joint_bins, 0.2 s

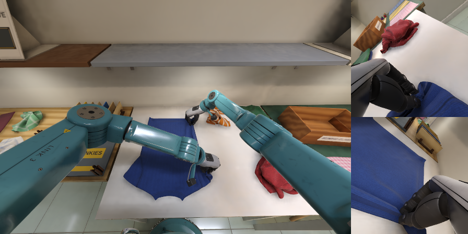R joints 73 7 -57 26 89 -63 -72, 630 -106 796, 0 0 -100, 26 97 0, 0, tips 15 37 126, 21 50 125, 5 50 125. L joints 85 1 -112 95 53 -36 32, 348 -143 799, 0 0 -100, -17 99 0, 0, tips 15 -37 126, 21 -52 126, 4 -50 127. Torso joints 282. Base. Head -1 46. Camera 158 -1 1339, 70 -1 -72, -2 -100 0

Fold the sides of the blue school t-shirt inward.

128 128 128 128 128 128 128 0 128 128 128 128 128 128 128 128 128 128 128 128 128 128 128 128 0 128 126 127 128 129 128 128 129 128 128 128 128 128 128 128
